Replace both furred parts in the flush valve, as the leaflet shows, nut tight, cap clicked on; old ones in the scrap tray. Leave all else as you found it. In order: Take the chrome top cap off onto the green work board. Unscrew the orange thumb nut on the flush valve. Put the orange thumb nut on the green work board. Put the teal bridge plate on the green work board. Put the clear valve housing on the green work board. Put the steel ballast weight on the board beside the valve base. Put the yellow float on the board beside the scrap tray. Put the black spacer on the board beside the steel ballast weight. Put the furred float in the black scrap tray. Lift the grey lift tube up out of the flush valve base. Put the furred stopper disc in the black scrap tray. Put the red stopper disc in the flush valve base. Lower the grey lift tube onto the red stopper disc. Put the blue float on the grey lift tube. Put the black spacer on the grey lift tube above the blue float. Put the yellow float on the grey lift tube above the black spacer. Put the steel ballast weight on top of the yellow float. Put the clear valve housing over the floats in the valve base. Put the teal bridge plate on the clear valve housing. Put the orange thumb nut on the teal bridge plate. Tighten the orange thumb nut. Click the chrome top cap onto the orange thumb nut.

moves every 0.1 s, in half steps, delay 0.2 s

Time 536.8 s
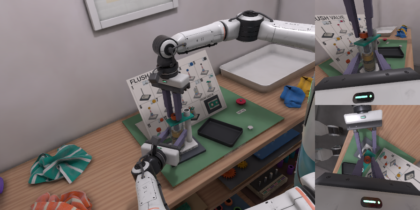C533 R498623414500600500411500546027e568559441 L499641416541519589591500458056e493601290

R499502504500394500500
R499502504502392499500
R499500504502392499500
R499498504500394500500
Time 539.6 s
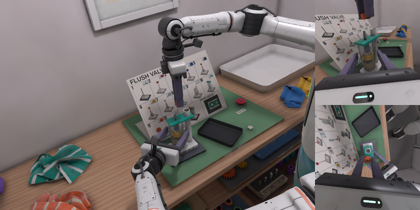C533 R507612421499600500508500400027e578556452 L499642416541520589591500458075e493600289

R569526554499538498500 L488492472
R568528552499538498500 L478488450
R568530552499538498500 L471484433
R566532552499538498500 L467482426502500499500
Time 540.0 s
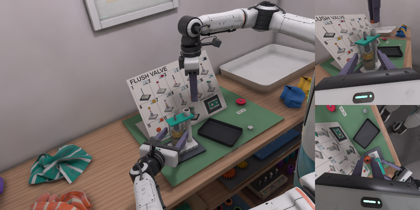C533 R523617433499600500479500402027e594559463 L497640412541520589591500458075e492599284

R566536550499538498500 L467478426506500498500
R566538550501538498500 L467474426509500495500e509486450
R564538551502538499500 L467472426511502495500
R561542549500538500500 L465472427513502494500
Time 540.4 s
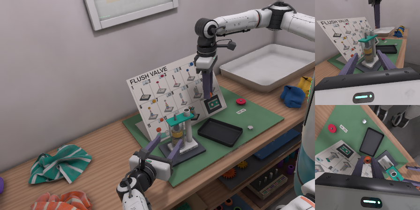C533 R539626446500600500448500414027e610564470 L489635393541517590591500459075e494595271

R561546548500536500500 L468474428513500494500
R560550546500536500500e568512506 L468472428513500494500
R558552546500538500500 L468472430513500494500
R553556543500538500500 L475478447511500495500
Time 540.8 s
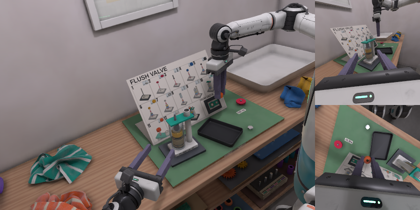C533 R553636456500600500426500433027e627567473 L481629377541507591591500459075e497594263

R550564538499538498500 L484486465507500496500
R543572534499538498500 L491494484
R535576528500536500500 L496498495
R522576519502530499500
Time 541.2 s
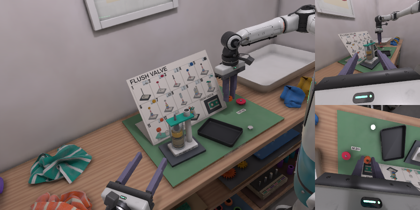C533 R564650465500600499410500457027e638572472 L477625369541500591591500459075e498594260

R511568509502524499500
R502550501
R500530500501504502500
R500514500
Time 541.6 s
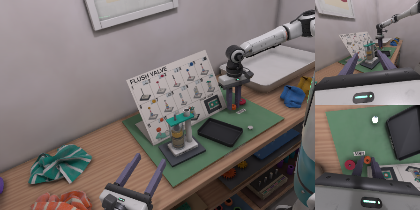C533 R567663467501600500404501473027e639576472 L477625369541500591591500459075e498594260

R500504500
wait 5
R502500499
hold
hold
hold
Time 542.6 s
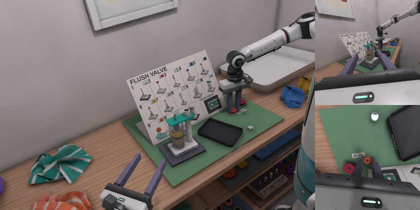C533 R567666467500600500403500474027e639577472 L477625369541500591591500459075e498594260

R500500500500500500510
hold
hold
hold
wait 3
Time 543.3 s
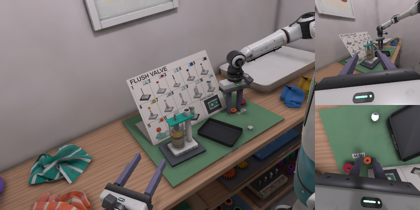C533 R567666467500600500403500474037e639577472 L477625369541500591591500459075e498594260

hold
R500482500
R498462499500500500516
R490444494500508500500
R484434486499516498500e488476503
R467434472499526498500
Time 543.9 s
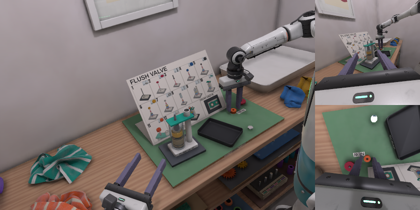C533 R566659467500600500403500476037e640575472 L477625369541500591591500459075e498594260

R452440461500534500500
R445448457500536500500
R444450455500536500500
R442454454500538500500
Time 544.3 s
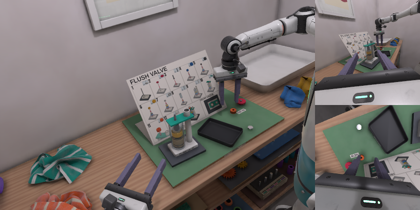C533 R557645459500600500400500499053e631571473 L477625369541500591591500459075e498594260

R441454452500538500500
R439456452498536501500
R439458452498536501500
R441460452500538500500
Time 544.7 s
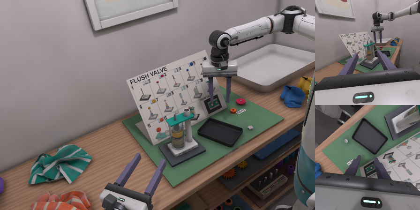C533 R544635449500600500404500527053e616567471 L477625369541500591591500459075e498594260

R439458451500538500500e432472477
R439460451500536500500
R437462451501536502500
R436464449501536502500
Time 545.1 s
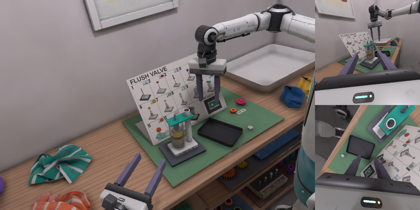C533 R531626438501600500415501553053e600562466 L477625369541500591591500459075e498594260

R436466449500536500500
R436468449500538500500
R436472449501538502500
R436480447501536502500
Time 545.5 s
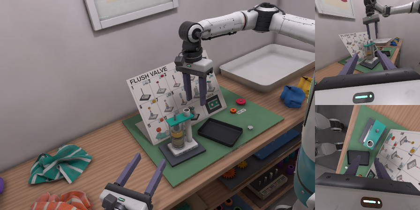C533 R517618427501600500434501575053e585558457 L477625369541500591591500459075e498594260

R439486451501532502500
R455500465501524502500
R474512482501516502500
R490512492498508501500
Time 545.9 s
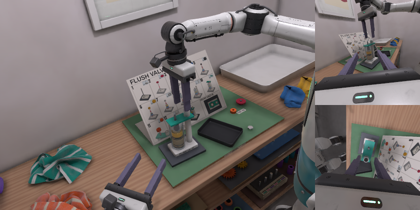C533 R504616417501600500453500588053e573556446 L477625369541500591591500459075e498594260

hold
R500502500501500502500
hold
R501500502500500500500
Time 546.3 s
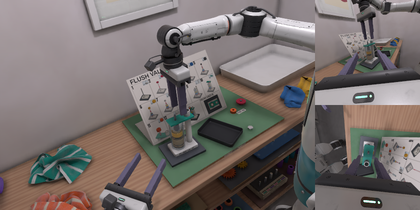C533 R503617416500600500457500590053e572557445 L477625369541500591591500459075e498594260

hold
hold
R500508500
R500520500
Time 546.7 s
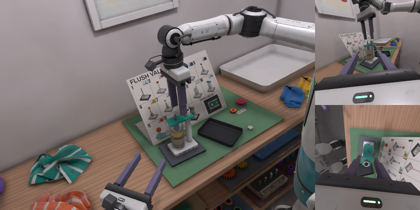C533 R503617416500600500457500590053e572557445 L477625369541500591591500459075e498594260

R500536500
R500546500
R501538502
R500524500
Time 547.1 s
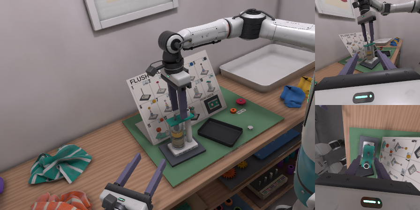C533 R503624416500600500457500590053e572560446 L477625369541500591591500459075e498594260

R500512500
hold
hold
R500500500500500500486
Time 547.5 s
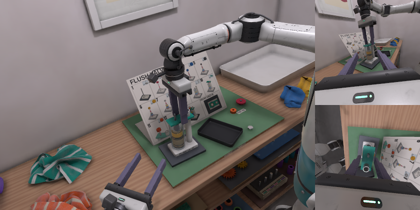C533 R503628416500600500457500590053e572562446 L477625369541500591591500459075e498594260

hold
hold
hold
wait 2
R500500500500500500497
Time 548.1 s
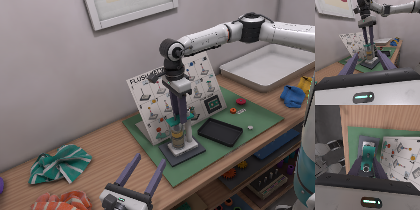C533 R503628416500600500457500590042e572562446 L477625369541500591591500459075e498594260

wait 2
R500482500
R500460500
R500434500
R502418501
R524434512500496500500
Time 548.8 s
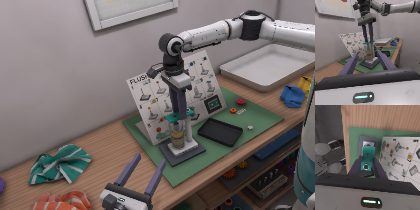C533 R503619416500600500457500590042e572558446 L477625369541500591591500459075e498594260

R548464522500492500500
R572498536500492500500
R587522545500490500500
R591538545499490498500
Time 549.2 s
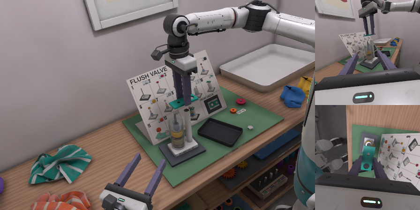C533 R512611421499600500453500588042e580554453 L477625369541500591591500459075e498594260

R589546544499490498500
R588552542499488498500e584520547
R586554543499488498500e586522541
R584556541499490498500
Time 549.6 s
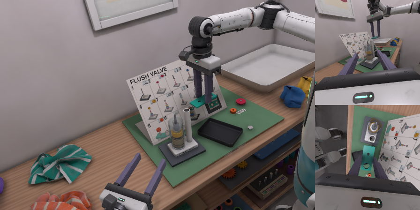C533 R532620431499600500446500584042e599559465 L477625369541500591591500459075e498594260

R581560540499490498500
R579562538499490498500
R579564538499490498500
R577568537500490500500
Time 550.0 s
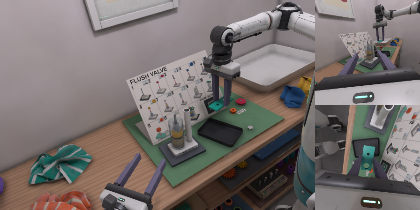C533 R550633439500600500439500579042e618566472 L477625369541500591591500459075e498594260

R572572534500488500500
R565578532499488498500
R556582530502490499500
R539582520502492499500
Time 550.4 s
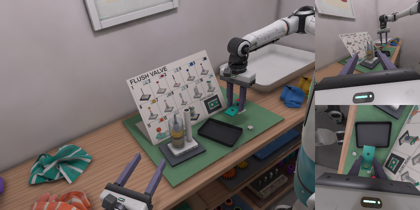C533 R566649447500600499432500574042e636572472 L477625369541500591591500459075e498594260

R522574511500494500500e510514497
R509554504
R502532501
R500514500
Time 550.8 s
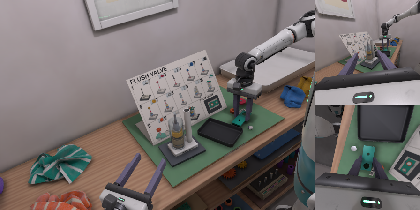C533 R572665450500600500429500570042e641576472 L477625369541500591591500459075e498594260

hold
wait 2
R500504500
R500502500499500498511
R500500500
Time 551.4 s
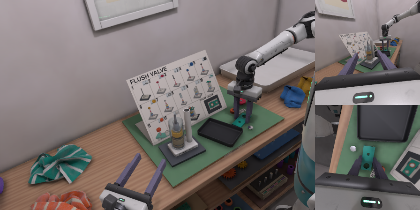C533 R572666450500600500429500570042e641576472 L477625369541500591591500459075e498594260

hold
hold
hold
hold
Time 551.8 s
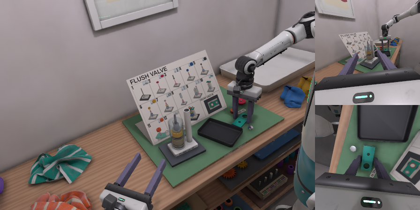C533 R572666450500600500429501570053e640576472 L477625369541500591591500459075e498594260

R498482501
R498462499500500500516
R495440497
R488428493500502500500
R462432482500506500500
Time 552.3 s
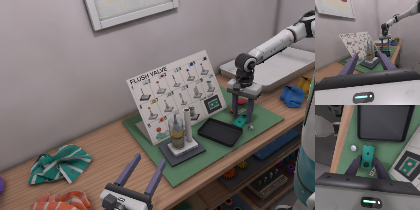C533 R572660450500600500429500570053e641574472 L477625369541500591591500459075e498594260

R435442466500510500500
R418448458500512500500e404480504
R412450458500512500500
R409452457500512500500
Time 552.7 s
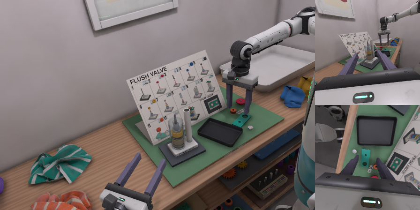C533 R561646445500600500433500574069e628570473 L477625369541500591591500459075e498594260

R411454456500512500500
R411456456500512500500
R409458455501512502500
R409458455501512502500
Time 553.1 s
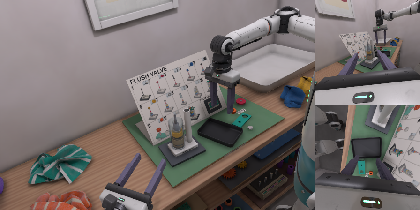C533 R542635435501600500440500580069e606566469 L477625369541500591591500459075e498594260

R409458455500512500500
R409460457500512500500e417472446
R407462455501512502500
R409462457501510502500
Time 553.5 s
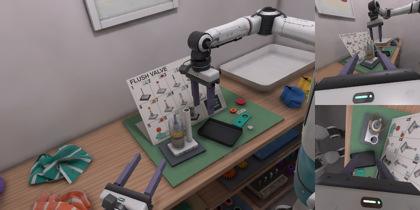C533 R521626425501600500448501585069e585561458 L477625369541500591591500459075e498594260

R414466457501510502500
R433476467501508502500
R455486479501506502500
R478494494
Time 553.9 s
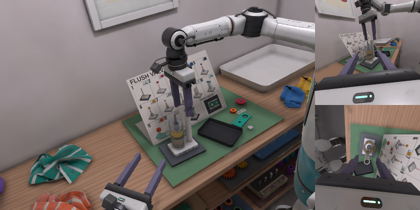C533 R502618416501600500455501589069e570557443 L477625369541500591591500459075e498594260

hold
hold
hold
R500516500
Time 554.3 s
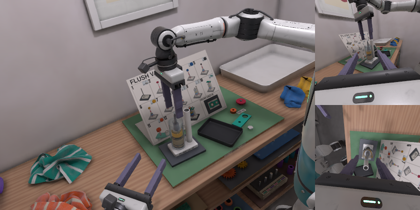C533 R498617414501600500457500590069e568557441 L477625369541500591591500459075e498594260

R499534498
R500558500
R500572500
R500564500
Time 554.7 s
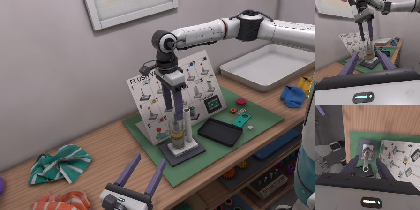C533 R498622414500600500457500590069e568561441 L477625369541500591591500459075e498594260

R500542500
R500520500
hold
hold
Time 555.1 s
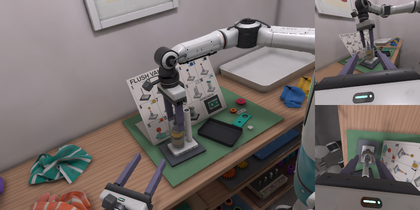C533 R498634414501600500457500590069e568566442 L477625369541500591591500459075e498594260

R500500500501500502486
hold
hold
hold
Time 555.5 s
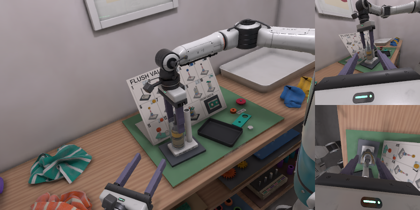C533 R498634414500600500457500590069e568566442 L477625369541500591591500459075e498594260

hold
hold
hold
hold
hold
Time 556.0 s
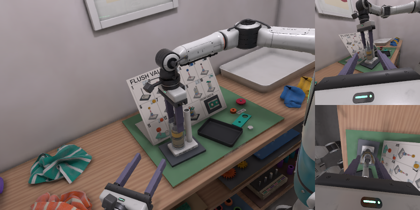C533 R498634414500600500457500590056e568566442 L477625369541500591591500459075e498594260

hold
R500482500
R500460500
R500428500
R500406500
R500392500
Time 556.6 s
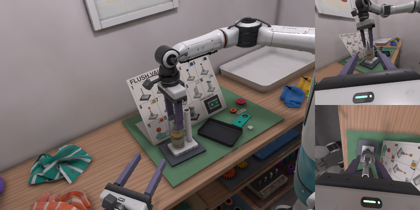C533 R498628414500600500457500590056e568561442 L477625369541500591591500459075e498594260

R500392500499500498500
R500390500
R502394499
R507408504
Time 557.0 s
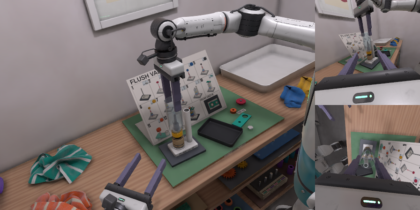C533 R498602414500600500457500590056e568550438 L477625369541500591591500459075e498594260

R518428514e517456495
R541464534500498500500e541466534
R566500550
R579526559500498500500
